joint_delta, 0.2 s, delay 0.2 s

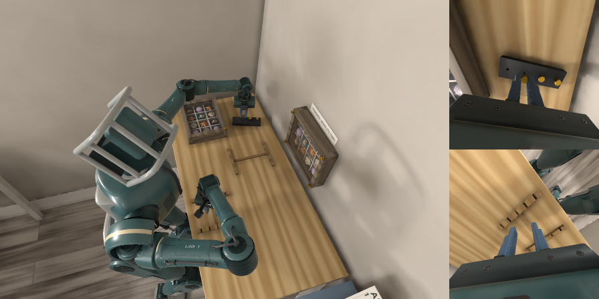R joints 106 16 -106 128 -85 72 38, 272 -19 122, 2 -1 -100, -95 31 -2, 31. L joints 74 69 -80 60 -93 83 74, 467 581 64, 0 0 -100, 99 -11 0, 13. Torso joints 348. Base. Camera 284 -539 1180, 4 62 -78, 100 -7 0

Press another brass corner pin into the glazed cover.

R500500500500500500500500 L535625526711503569534487 B500500500
